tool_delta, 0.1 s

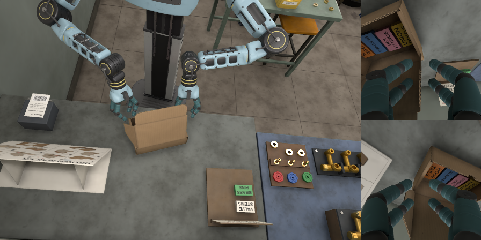R -115 910 477, 20 89 -41, 78 11 62, 25, tips 18 -21 131, 19 21 131, -19 21 131, -19 -21 131. L 134 895 492, 8 89 -46, 99 -10 -3, 25, tips 19 21 131, 19 -21 131, -19 -21 131, -19 21 131. Base. Camera 1062, 10 89 45, 99 -12 0

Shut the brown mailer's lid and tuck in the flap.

R512478502502499499501t500500500i500500500m500500500r500500500 L488499502500500500501t500500500i500500500m500500500r500500501 B500500500
